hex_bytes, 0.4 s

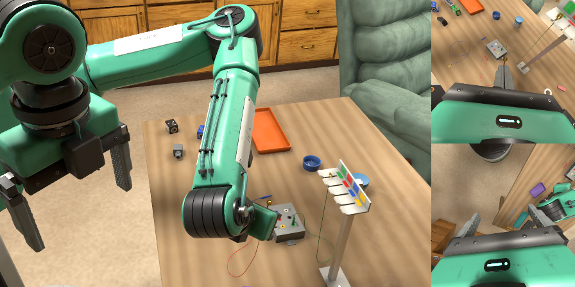R -155 346 334, 0 100 0, 65 0 76, 110. L 84 578 537, 43 67 60, 82 -2 -57, 0. Camera 797, 0 61 79, 100 1 0

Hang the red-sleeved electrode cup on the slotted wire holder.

8007FF8008008008000008D58987BC598A219BFFFF
